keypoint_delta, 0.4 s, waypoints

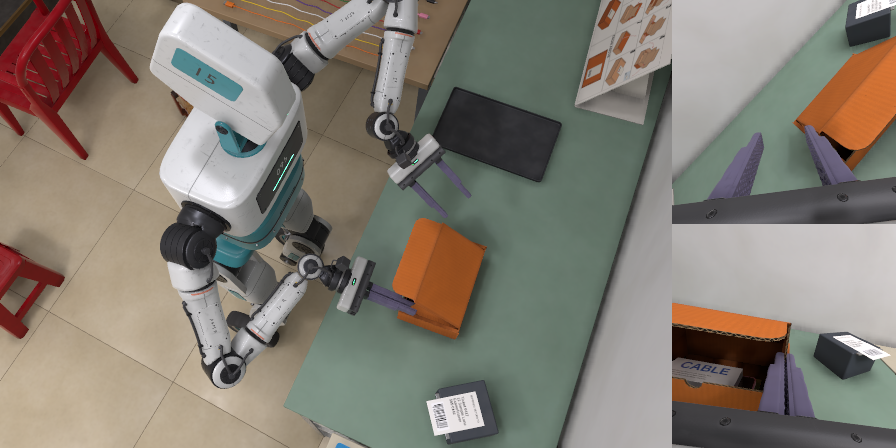R 117 1466 380, 92 19 -35, -35 -2 -94, 2. L 221 1369 610, 66 59 -46, -74 41 -53, 60. Base. Camera 2422, -4 93 38, 100 4 0

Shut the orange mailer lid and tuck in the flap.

R500500500499501496502501504 L498463470464537532479528492 B500500500
